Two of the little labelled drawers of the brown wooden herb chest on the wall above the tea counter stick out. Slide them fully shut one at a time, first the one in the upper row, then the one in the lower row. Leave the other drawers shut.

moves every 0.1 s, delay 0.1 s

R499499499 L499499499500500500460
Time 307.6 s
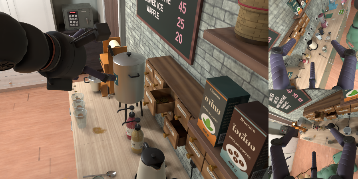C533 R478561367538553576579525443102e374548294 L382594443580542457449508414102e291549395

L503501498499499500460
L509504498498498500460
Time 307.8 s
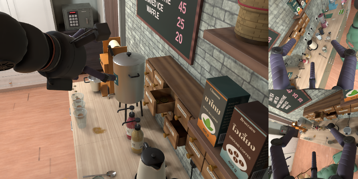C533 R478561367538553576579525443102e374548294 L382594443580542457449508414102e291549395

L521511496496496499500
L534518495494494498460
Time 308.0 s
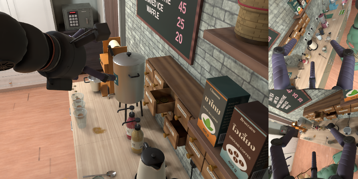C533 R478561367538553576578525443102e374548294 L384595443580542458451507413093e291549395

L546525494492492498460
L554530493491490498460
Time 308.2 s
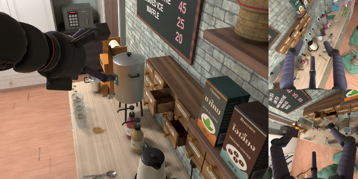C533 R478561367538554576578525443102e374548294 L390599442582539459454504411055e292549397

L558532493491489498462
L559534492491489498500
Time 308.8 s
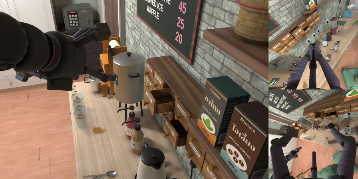C533 R478561367538553576578525443102e374548294 L421616440590530468470490405006e307554409

L561532495491489498500
L561532495491489498500
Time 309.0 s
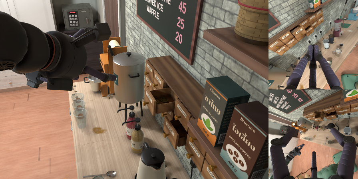C533 R478561367538554576578525443102e374548294 L432622439592528472475485404006e314557413

L561531496491489497500
L561530497491489497500
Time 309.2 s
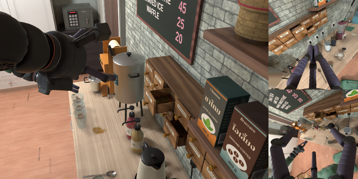C533 R478561367538553576578525443102e374548294 L443628439594525476481480404006e322561416

L562528498491489497500
L562527499491489498500
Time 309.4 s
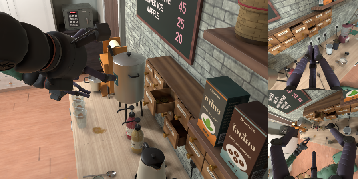C533 R478561367538554576578525443102e374548294 L454633439596522481486475404006e331565418

L563525500491490498500
L563523502491490498500
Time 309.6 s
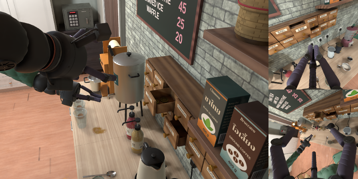C533 R478561367538554576578525443102e374548294 L465638439597520485492470405006e341570420

L562521504491489497500
L560518505491489497500
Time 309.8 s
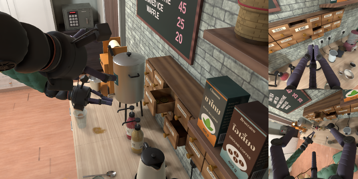C533 R478561367538554576578525443102e374548294 L476642440598519490497465407006e350576420

L556513507492490498500
L552508508493491498500
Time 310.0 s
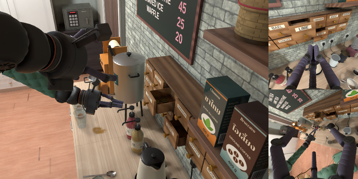C533 R478561367538554576578525443102e374548294 L487646441598517495502460409006e359583420

L545504509493492498500
L537501509494493498500
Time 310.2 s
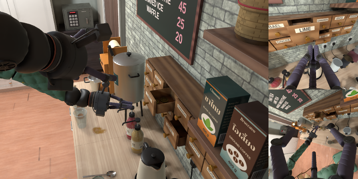C533 R478561367538554576578525443102e374548294 L497648443599516499506456411006e366588419

L527499508496494498500
L518497506497496499500
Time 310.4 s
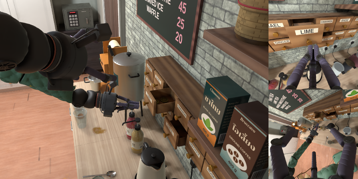C533 R478561367538554576578525443102e374548293 L503649444599515502509452413006e371593418

L510497504498497499500
hold
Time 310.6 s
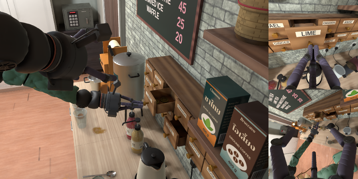C533 R478561367538554576578525443102e374548293 L506649445599515504511451414005e374595418

hold
hold
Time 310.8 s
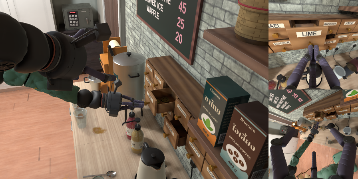C533 R478561367538553576578525443102e374548293 L507648446599514505511450414006e375596417

L500498500
L503498502
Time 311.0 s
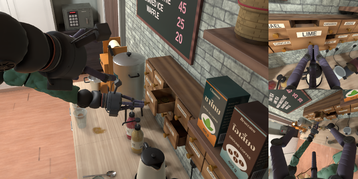C533 R478561367538553576578525443102e374548293 L507648446599514505511450414006e375596417

L508498504
L515498506
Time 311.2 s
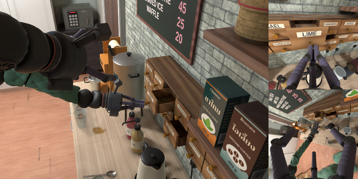C533 R478561367538553576578525443102e374548294 L508648446599514505511450414006e375596417

L520498507
L524498507
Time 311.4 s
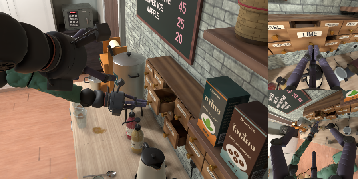C533 R478561367538553576578525443102e374548294 L511648447599514505511450414006e377598418

L526498507
L527498507
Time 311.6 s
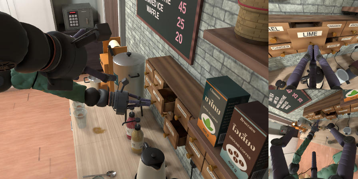C533 R478561367538554576578525443102e374548294 L515648449599514505511450414006e380601418

L525498507
L523498506
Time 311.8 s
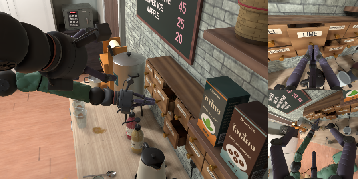C533 R478561367538554576578525443102e374548294 L520648451599514505511450414006e384605418

L520498505
L517498504
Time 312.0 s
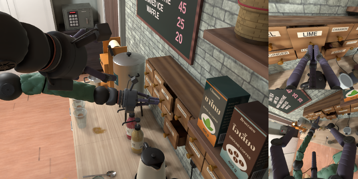C533 R478561367538554576578525443102e374548294 L524648452599514505511450414006e387609417

L513498503
L508498502
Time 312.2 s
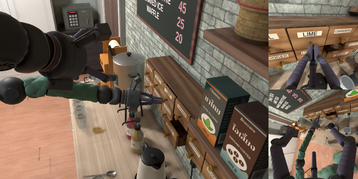C533 R478561367538554576578525443102e374548294 L528648453599514505511450414006e389613417

L499497499
hold
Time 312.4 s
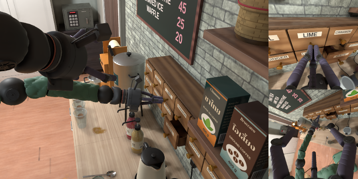C533 R478561367538554576578525443102e374548294 L528648453599514505511450414006e390614417

hold
hold
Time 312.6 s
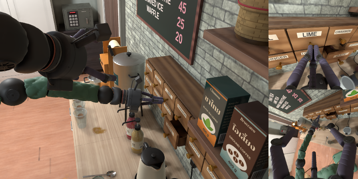C533 R478561367538553576578525443102e374548294 L528648453599514505511450414006e390615417

hold
L492499497
L485500493
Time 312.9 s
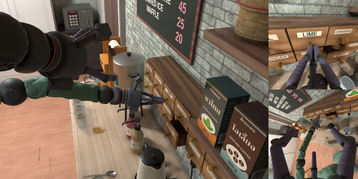C533 R478561367538554576578525443102e374548293 L528648453599514505511450414006e390615417

L477505483500501500500
L472510472500502500500
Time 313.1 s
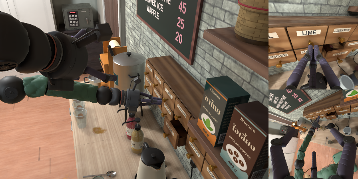C533 R478562367537554576578525443102e374548293 L525649452599514505511450414006e389612417

L474519460500502500500
L481525452500502500500
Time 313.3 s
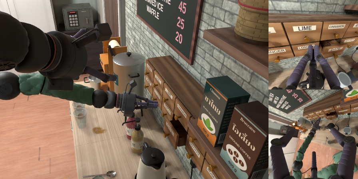C533 R478561367537554576579525443102e374548293 L521651447599514504510450414006e386608416

L492531448500502500500
L500532450500502500500
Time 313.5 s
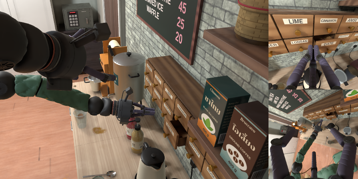C533 R478561367538553576579525443102e374548293 L518656438599514503509450414006e384606414

L507530455
L511526461500502500500
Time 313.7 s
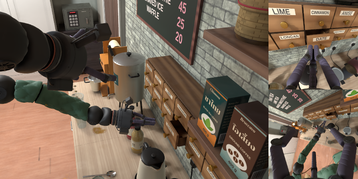C533 R478561367538554576578525443102e374548294 L519662429599514502509450414006e385608410

L516520471
L519513483
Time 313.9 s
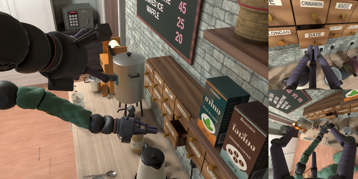C533 R478562367538554576578525443102e374548293 L522667423599514501508450414006e387611407

L517506493
L512502499
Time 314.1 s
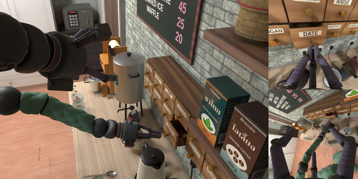C533 R478561367538554576578525443102e374548293 L526669420599514500507450414006e390615405

L506498501
hold
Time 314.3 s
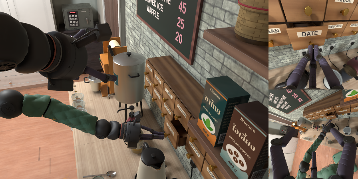C533 R478561367538554576578525443102e374549293 L528670421599514500507450414005e392618404

hold
hold
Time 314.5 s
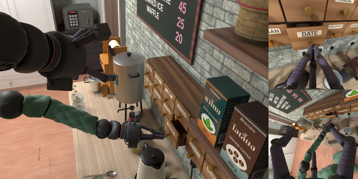C533 R478561367538553576578525443102e374548293 L528670421599514500507450414006e392619404

hold
L503497501
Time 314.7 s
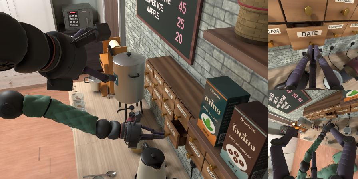C533 R478561367538553576578525443102e374548293 L528670421599514500507450414006e393619404

L506496502
L511496503
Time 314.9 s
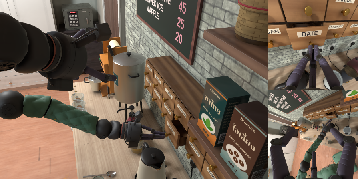C533 R478561367538553576578525443102e374548293 L529670421599514500507450414006e393619404

L514496504501501499500
L515496504
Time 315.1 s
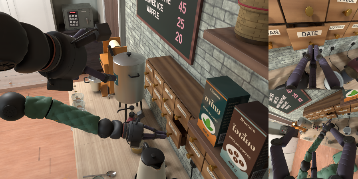C533 R478561367538553576578525443102e374548293 L531670421599515500507450414006e394621404

L513497504
L510497503500500500500
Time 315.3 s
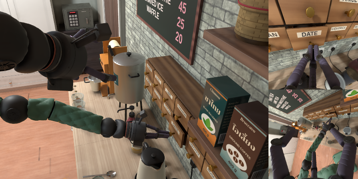C533 R478561367538554576578525443102e374548293 L534670422599514499506451413006e395624403

L508497502
L506497502
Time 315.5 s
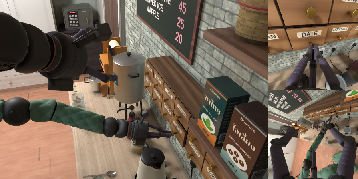C533 R478561367538554576578525443102e374548293 L535670423599514499507451413006e397626403

L505497501
L503497501
